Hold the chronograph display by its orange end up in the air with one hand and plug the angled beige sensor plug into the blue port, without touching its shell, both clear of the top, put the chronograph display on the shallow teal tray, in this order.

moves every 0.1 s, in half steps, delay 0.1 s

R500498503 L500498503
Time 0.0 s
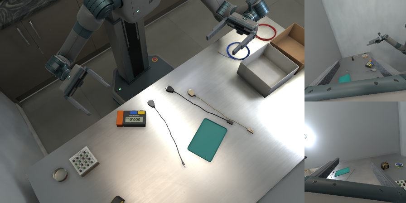C561 R434726377576507436439540432128e361781476 L562716434428507431432512573128e590768539

R500494503 L500494503
R500484503e501486498 L500484503e500486500
R499470504e501472498 L500470503e500472500
R499454504e501456498 L499454504e500456500
R499440504e498446493 L499440504e501446498
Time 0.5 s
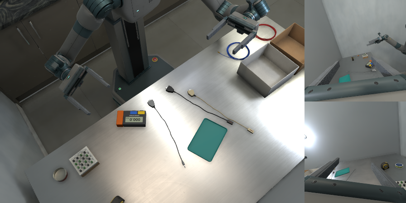C561 R434724377576507436439540432128e360780475 L562714434428507431432512573128e590767539

R500432503e495440491 L499434504e503440497
R500432503e495438491 L500432503e504438495
R500436503e498440493 L500436503e503440497
R500438503e500444497 L500440503e501442498
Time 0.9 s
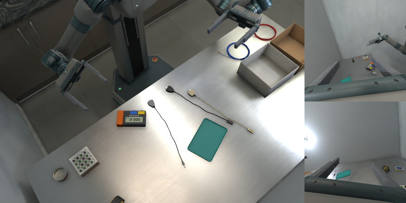C561 R434714377576507436439540432128e360770474 L562704434428507431432512573128e590757539

R500440503e501444498 L500442503e500444500
R499442504e501444498 L499444504e500444500
R499444504e501446498 L499444504e498446499
R499446504e500448500 L499446504e498448499
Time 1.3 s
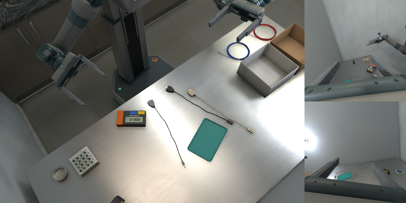C561 R434705377576507436439540432128e360761474 L562695434428507431432512573128e590748539

R500446503e503448500 L500446503e498448499
R500442503e501446498 L500444503e500444500
R500442503e501444498 L502442504e500444500
R500446503e502446501 L502446504e499446502
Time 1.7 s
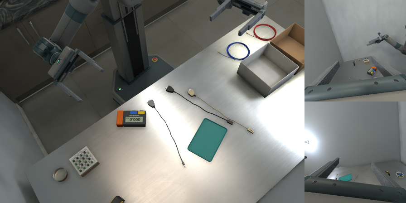C561 R434696377576507436439540432128e360753474 L562686434428507431432512573128e590740539

R499456504e505452509 L501456506e495452503
R499470504e506466508 L499472504e495468503
hold
hold
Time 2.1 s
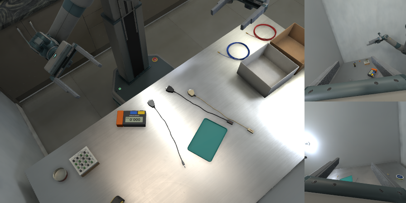C561 R434689377576507436439540432128e360745476 L562679434428507431432512573128e590732539

hold
R500498503 L499498502
R503506503499498504500 L493508499507500501500
R505518504499494510500 L484524494517502501500
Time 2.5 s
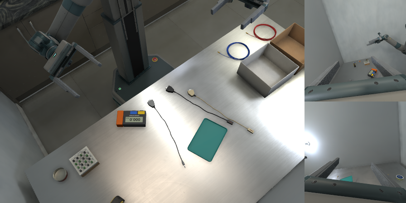C561 R434688377576507436439540432128e361744476 L562679434428507431432512573128e590731540

R507534504500492516500 L474542491530502502500
R507546504499488520500 L467556486538502501500
R507556504499486523500 L460568485544502500500
R507562504498486524500 L457576483547500500500
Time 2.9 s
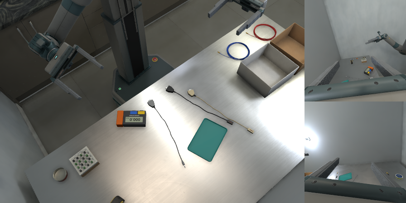C561 R435693377578512438439535429128e359743476 L558685432427516434433502574128e591730539

R509568505500486526500 L456582484548498498500
R509570505500484526500 L456584484549496497492
R509572508500482526500 L456586487549494494500e500486474
R508574506500482526495 L456590487548492493490
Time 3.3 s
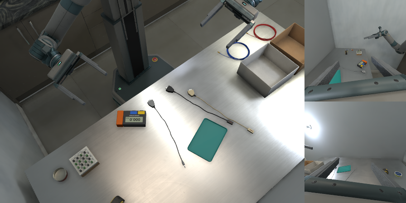C561 R437704377580523445440526424128e357740476 L551698429427533440433482572120e592727537

R508578509501482527500 L458592488547490490500
R506580508500482528497 L459594490546488489489
R507580511500482528500 L462594489544484487500
R505582509500480528497 L464596491543482486489
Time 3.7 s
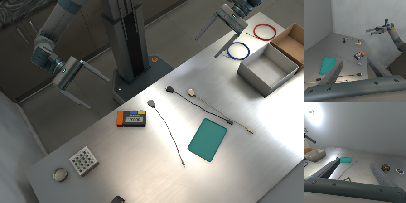C561 R438717378581535453445518418120e354738475 L544713426432551448428467562099e591725532

R505584512500480528500 L465596492542480483500
R505584512501478527496 L470596493541480482489e479498462
R505586512501478527500 L471598494539478481500
R503584513501478527497 L474596494538476479488
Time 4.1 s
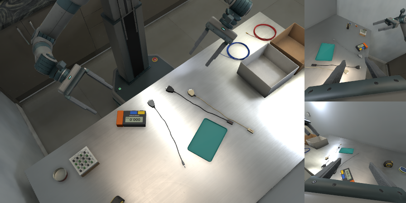C561 R439731379580547462453510413113e352735474 L539729424442568456420461545077e589724528

R503584513500476528500 L478596495535474477500
R501584514500476528500 L483592496532472474494
R502584517500474528500 L485590496527470473500
R502582517501474527500 L488586498526468472500
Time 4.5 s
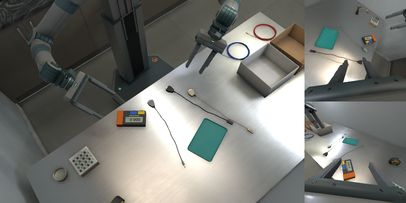C561 R440745380576559473463504407110e350732469 L535745423457583464410464525059e585725522

R499580517501474527500 L494584498523468470500
R497576516501474527500 L498578499520468470500
R497570516501474527500 L504572498516468469500e459512468
R497564516502474525500 L507564501512468471500
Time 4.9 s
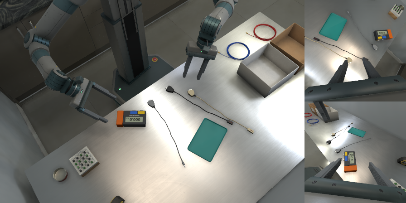C561 R440758382570570484477500403110e348728464 L533759422477593470403477504059e580726516

R498554514502476523500 L510554501507470472500
R497544513502480520500 L510544501505474475500
R497534510503484515500 L510532503504480480500
R497524510503488513500 L509522502503486484500e492492485
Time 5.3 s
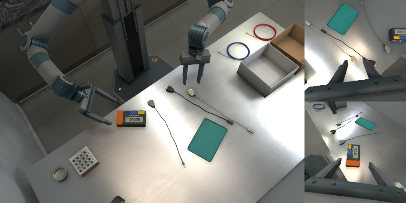C561 R440768384561579494491499400110e348725457 L535769421496596473401492487059e574728513

R499514507 L506512502501490490500e499490489
R499506504499496504500
hold
hold
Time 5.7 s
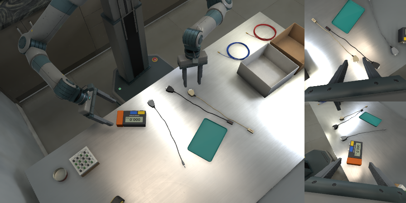C561 R439772385557582498496500400110e348723454 L536772421505597474402499480059e573727511

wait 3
R502496504 L500496503
R501494506 L501496506
hold
hold
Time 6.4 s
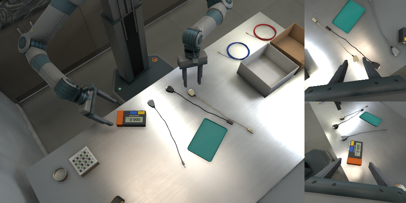C561 R439772385557582498497499400110e348723454 L536772422505597474402500480059e573727511

hold
R500498503
hold
R502502501 L500502503
R506518502 L500520500
R513538503 L498542499
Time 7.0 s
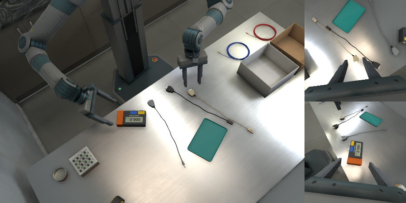C561 R439772385557582498497499400110e348723454 L536772422505597474402500480059e573727511

R520558504501500498500 L498566496501500498500
R523570504 L498578493
R524568502 L499578492
R523560504 L501568493
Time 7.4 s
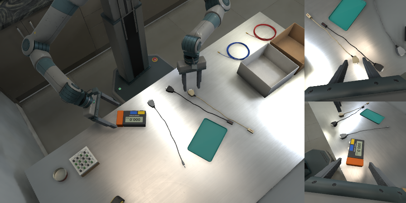C561 R442781385558582498497500400110e350726454 L536783421505597475402500480059e571730512

R519548503 L501552496
R516534503 L500538497
R509520502 L501522498
hold
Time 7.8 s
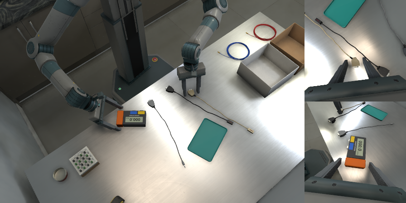C561 R445789385558582498497500400110e354730454 L536791419506597475402500480059e569732513

hold
hold
R500498503500500500460 L500498503500500500460
R500498503500500500460 L500498503500500500460
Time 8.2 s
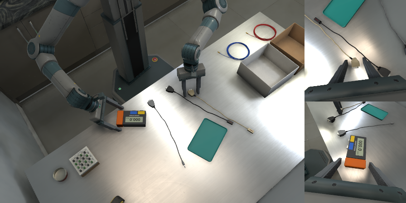C561 R446790385558582498497500400110e355731454 L536792419506597475402500480059e568733513

R500498503500500500460 L500498503500500500460
R500496503500500500490 L500498503500500500490
R500496503500500500490 L499498502498500499490
R500496503500500500490 L499498502498500499490
hold
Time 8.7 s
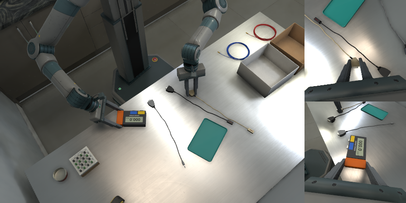C561 R446790385558582498497500400077e355731454 L536792419506597475402501480030e568733513

L500498503
hold
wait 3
R502472504 L502476501
R508446506 L501452498499500502500
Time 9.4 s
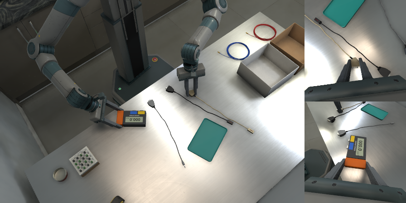C561 R446790385558582498497500400077e355731454 L536792419506597475402501480030e568733513

R521416512504502501500 L506424489499500504500
R533398523512506502500 L511410483496500507500
R545400530522514505500 L515410479494498513500
R549412535530520507500e519480440 L516422477492496516500
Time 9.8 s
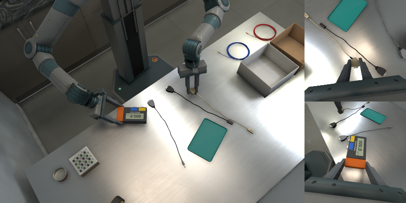C561 R448780387557582499495503400077e353727450 L537783417504596474402499480030e571729511

R549428535538524508500e526486438 L515436479491496521500
R546440536540526508500 L514448480489494522500
R543448533540526508500 L513454482489494522500
R541452532540526508500 L513460482488494521500
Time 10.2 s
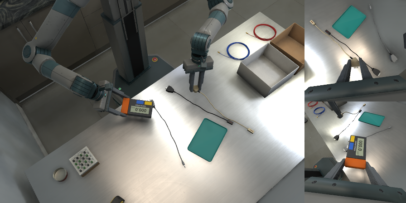C561 R456768392553584508482520404077e356724440 L539772414495595470403488478030e574726511

R543454530538526508500 L513462482488496521500
R544456531539526509500 L513464482488496521500
R547456531539526509500 L513466482489496522500
R548456530540526508500 L513468482491494521500
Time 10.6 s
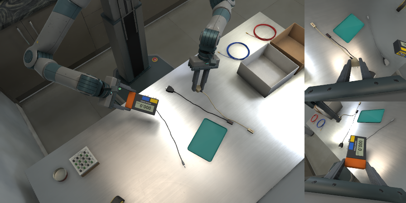C561 R463761396551584519467540414077e361722431 L541766410485592463406475476030e577726513

R549458528540526508500 L514468480489494519500
R551458529538528508500 L513468482488494521500
R552460528538526508500 L513468482488496521500
R554458529538526508500 L514468480488496521500e496506505
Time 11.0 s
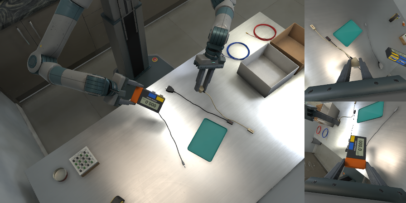C561 R471755400550581531453555431077e368721424 L543761406475587458411463475030e578726515

R555460528540526508500e556518471 L514470480489496522500
R556462526540526508500e557520475 L514470480489494522500
R558462525540528508500e556522479 L514472480489494519500
R558462525538526508500e554520479 L513470482489494519500
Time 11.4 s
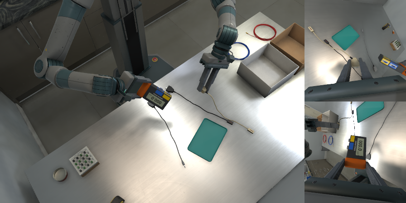C561 R480749405551576541441565453077e376723419 L545757403466581452417451475030e578727516

R558464525538526508500 L513472482489494519500
R558464525538526508500 L513474482489494522500
R557466522539528509500 L513474482488496521500
R559468520540528508500 L511474483488496521500
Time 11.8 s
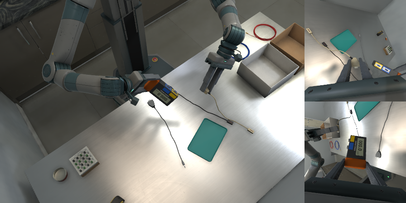C561 R489743408554569549432570477077e384726416 L547752399459574447424440476030e578728517

R557468519540526508500 L511476483488494521500
R557470519540526508500 L510478485489494522500
R556470518539526509500 L510478485491494521500
R555472515539528509500 L510478488489496519500
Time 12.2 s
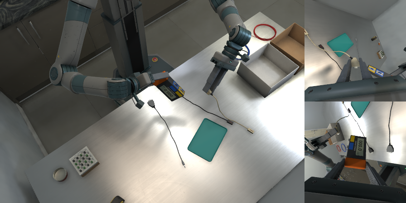C561 R499739411559559555427568504077e391728414 L549749396452565441432430478030e577730517

R555474515539526509500 L510478488489494519500
R555474512539526509500e542524506 L509480489488494521500
R554474511538526508500 L506480489489494522500
R552476509538528508500 L508482491489496522500
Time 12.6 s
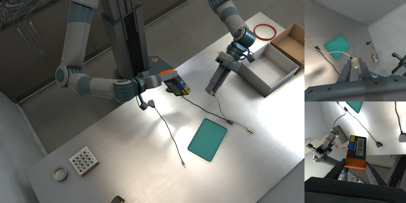C561 R508735412564550558426560529077e397731414 L551746393447556436441422480030e575731518

R550478508539528509500 L506484492488496521500
R549480507540528508500 L505484494489494519500
R547482506540526508500 L505486497489494519500
R546484504540526508500 L505486497490494518500
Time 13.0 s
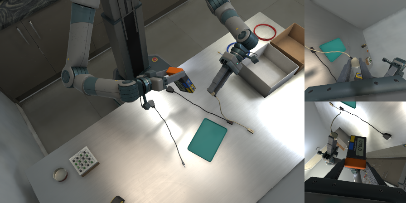C561 R516732413570541558429547553077e401735416 L552744392442545432452414484030e573733519

R544484503539526509500 L504486498490496518500
R544484503539526509500 L502488501492496516500
R543486502536524509500 L499488504494498513500
R543486502533524507500e525522513 L496488507494498511500
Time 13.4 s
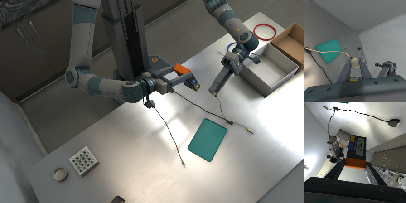C561 R524730413577532555436530571077e404738418 L553742391440536428461409487030e571736520

R544488500529520506500e529520512 L491488514496498507500
R543488499523516504500e532516508 L486492520
R535490495516510503500e530508502 L484494526
R525492498 L483496530
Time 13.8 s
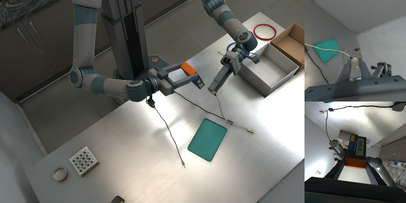C561 R531728413582526551445514582077e407741420 L552740392439531427466407489030e570738522

R514494499 L488498524
R506496499500502500500 L492498516499502502500
R502496501
hold
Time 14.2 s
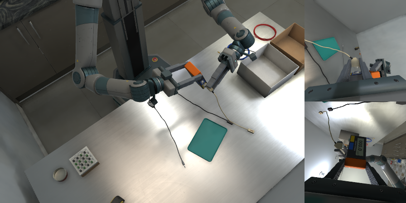C561 R534728412583525550446510584077e410741419 L549740395439531427466407489030e569741525

L500498503500500500500
L500498503
hold
hold
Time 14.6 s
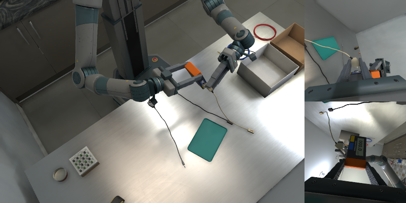C561 R534728412583525550447510584077e410741419 L549740395439531427466406489030e569741525

hold
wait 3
L496500507504498498500
L491502511508494499500
L490502512
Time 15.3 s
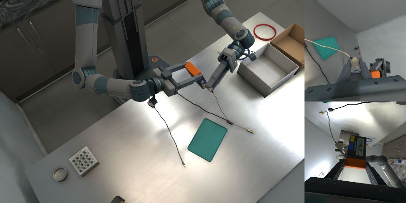C561 R534728412583525550447510584077e410741419 L549741396439532427466407488030e569741525

L490500512
L494498511
L495498509
L497500510
